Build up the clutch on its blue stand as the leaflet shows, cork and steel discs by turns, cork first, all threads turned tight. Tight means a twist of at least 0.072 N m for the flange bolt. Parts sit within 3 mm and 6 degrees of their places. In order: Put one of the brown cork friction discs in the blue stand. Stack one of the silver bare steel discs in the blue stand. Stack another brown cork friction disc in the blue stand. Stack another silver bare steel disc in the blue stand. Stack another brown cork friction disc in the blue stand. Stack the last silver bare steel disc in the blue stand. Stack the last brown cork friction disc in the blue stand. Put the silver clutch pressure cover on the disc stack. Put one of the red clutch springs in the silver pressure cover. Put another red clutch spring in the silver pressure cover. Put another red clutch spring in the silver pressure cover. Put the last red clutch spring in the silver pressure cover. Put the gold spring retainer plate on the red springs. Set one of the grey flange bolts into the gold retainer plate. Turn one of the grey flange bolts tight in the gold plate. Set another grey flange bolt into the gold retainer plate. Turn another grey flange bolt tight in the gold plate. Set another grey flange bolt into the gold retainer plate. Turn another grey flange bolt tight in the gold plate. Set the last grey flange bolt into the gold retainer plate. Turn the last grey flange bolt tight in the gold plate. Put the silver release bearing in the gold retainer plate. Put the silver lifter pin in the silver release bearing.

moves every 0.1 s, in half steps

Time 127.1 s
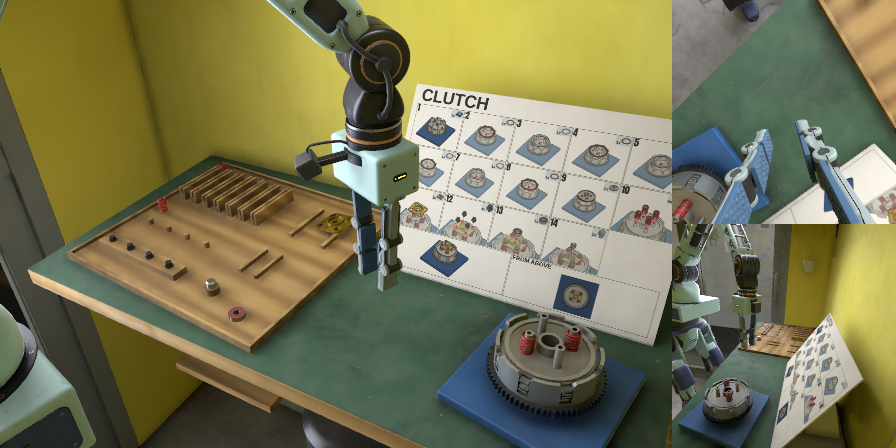C533 R506618412500600500443500582031e443490390

R407506556501478502500
R409506555502478501500
R409506557500478500500
R408506559499478502500
R414506560499478502500
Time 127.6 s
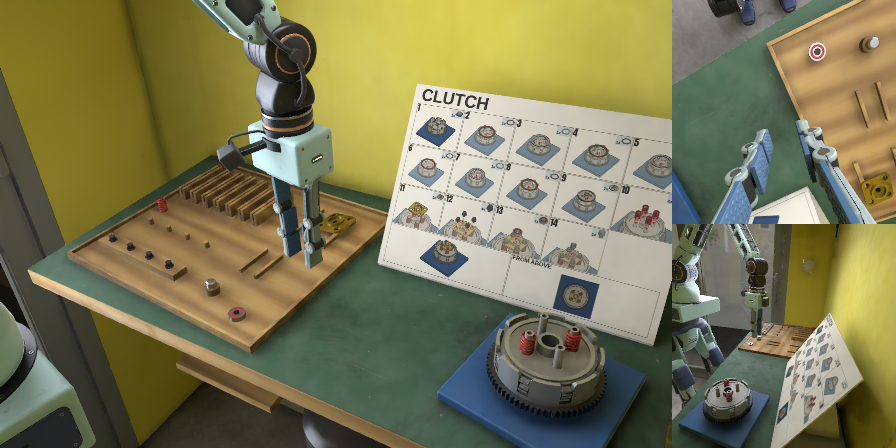C533 R483620426500600500428500570031e431486392

R418506566499478502500
R419506572502476501500
R423508578502476501500e468510530
R429506579500478500500
R430506584499478502500
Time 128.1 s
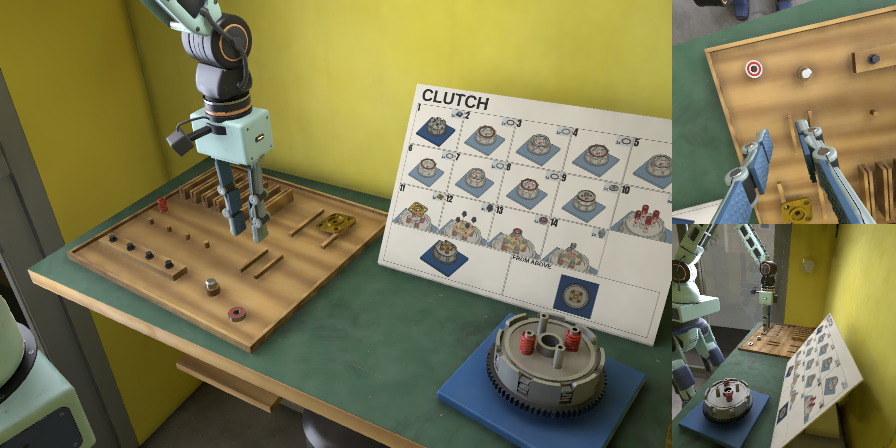C533 R459621447500600500414500551031e422488399

R430506584501478502500
R431506580502478501500
R429506579502478501500
R430506582500478500500
R430506584500478500500
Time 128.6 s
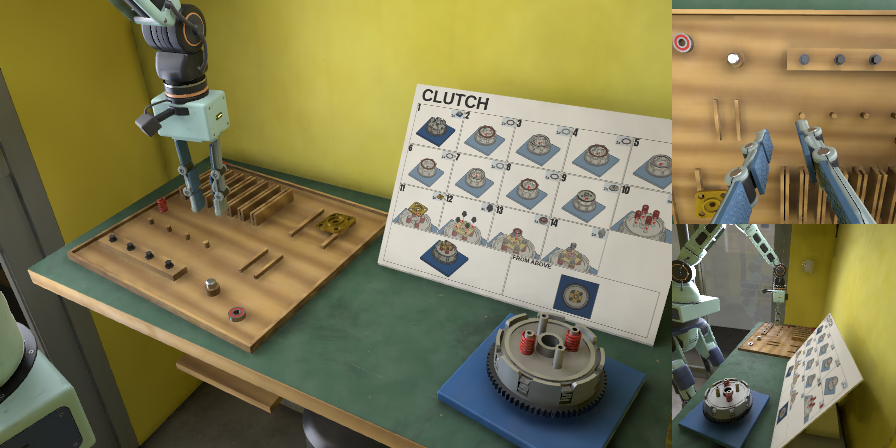C533 R440623469500600500405500532031e415494409

R430508582502478501500
R431508580502478501500
R430506582502478501500
R433506580502478501500
R435512575502480501500e472548540
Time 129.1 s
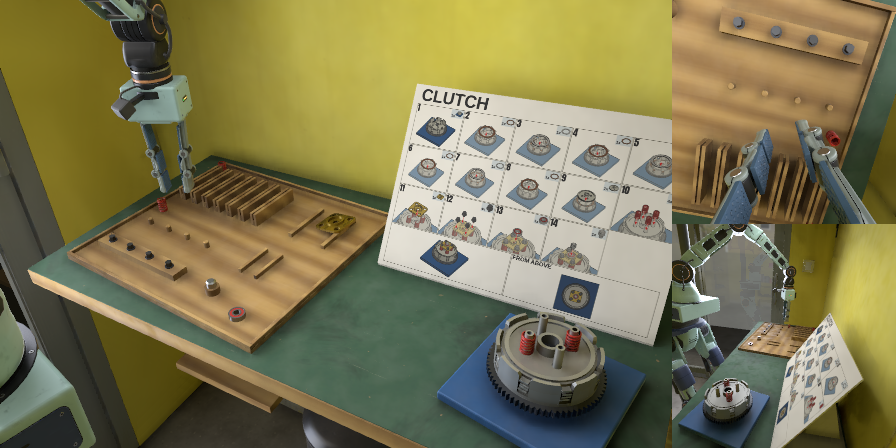C533 R420625492500600499401500511031e409505420

R439520568502482501500e470552539
R451528553502488501500
R466532538502492501500
R479528523
R488520511
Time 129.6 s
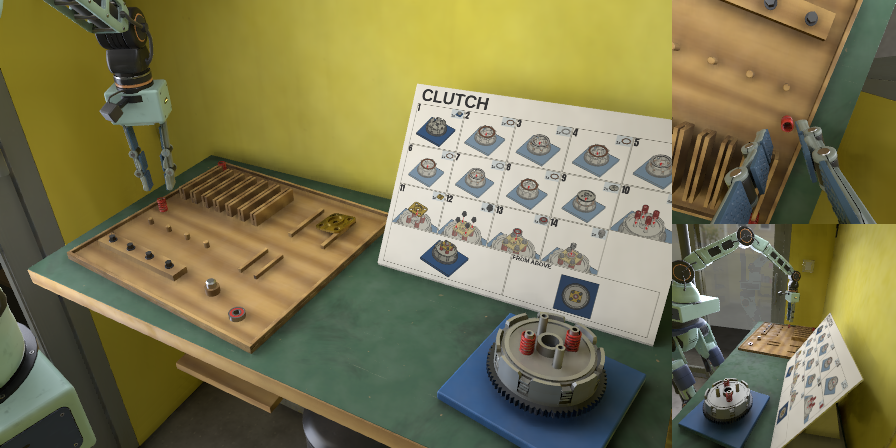C533 R408632504500600499400500500031e403518429

R497510503
hold
R500500500
hold
hold
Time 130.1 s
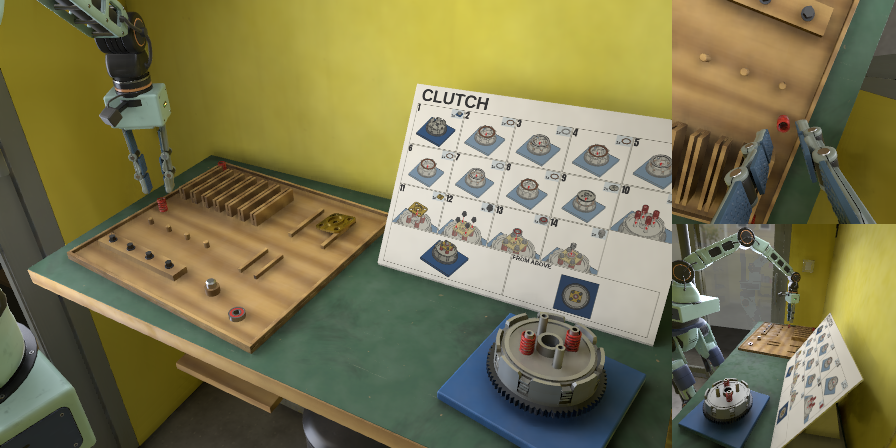C533 R408633505499600500400499501031e403518429

R501504498
R501510498
R501518498
R501524498
R499524498
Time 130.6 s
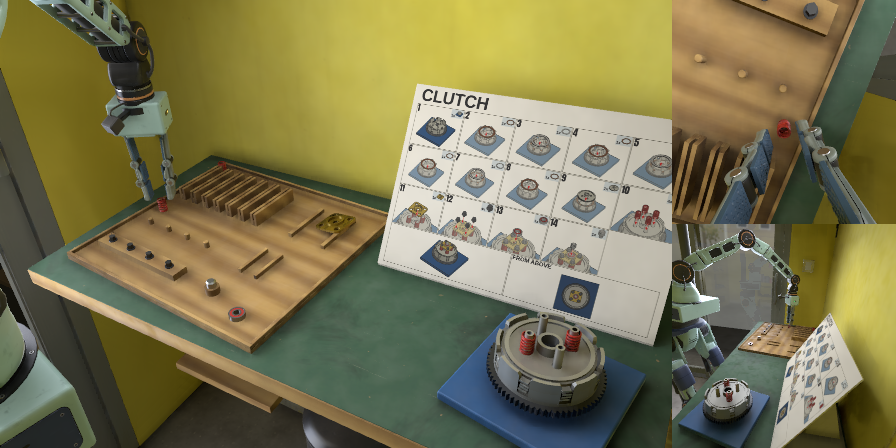C533 R408638504499600500400499501031e403520430

R498520499
R500514500
R500508500
R500504500
hold
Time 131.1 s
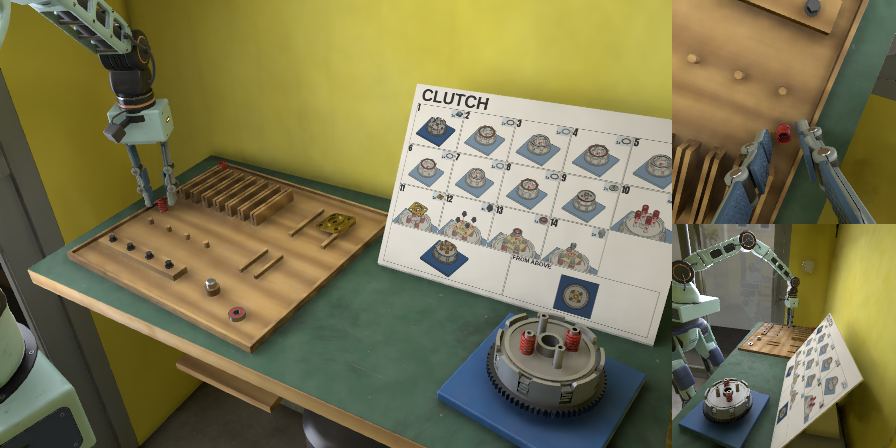C533 R408640504499600500400499501031e403522431

hold
R500498500500500500480
hold
R500500500
hold
